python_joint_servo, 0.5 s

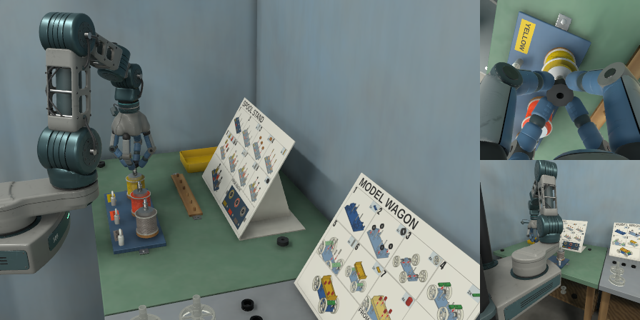R joints -18 -53 3 126 0 51 79, 315 328 929, 0 0 -100, 99 -14 0, 26, tips 0 -22 156, 22 0 156, 0 23 157, -23 0 156. Torso joints 571. Base. Camera 579 -1131 1544, 3 92 -39, 100 -4 0
arm.servo_j([-0.308, -0.929, 0.046, 2.204, 0.002, 0.891, 1.371])
arm.gripper.move(0.026)
arm.move_thumb(0.000, -0.022, 0.156)
arm.move_index(0.022, 0.000, 0.156)
arm.move_middle(0.000, 0.023, 0.157)
arm.move_ring(-0.023, 0.000, 0.156)
torso.move(0.571)
base.move(0.000, 0.000, 0.000)

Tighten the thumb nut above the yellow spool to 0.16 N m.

arm.servo_j([-0.451, -0.725, -0.018, 2.276, -0.003, 0.885, 2.498])
arm.gripper.move(0.011)
arm.move_thumb(0.000, -0.009, 0.150)
arm.move_index(0.002, 0.000, 0.146)
arm.move_middle(0.000, 0.002, 0.146)
arm.move_ring(-0.002, 0.000, 0.146)
